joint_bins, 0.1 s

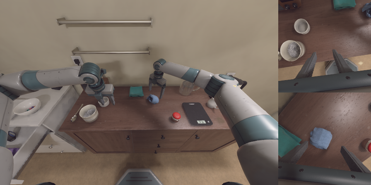R joints 79 24 -84 76 81 -89 103, 704 -139 230, -1 0 -100, -78 -63 1, 115. L joints 87 47 -85 130 78 -92 82, 520 198 324, 21 -1 -98, -1 -100 0, 57. Torso joints 751. Base. Head 0 44. Camera 139 1 788, 72 0 -70, 0 -100 0

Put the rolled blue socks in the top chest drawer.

127 127 128 126 127 129 130 229 128 128 128 128 128 128 128 113 128 128 128 128 128 128
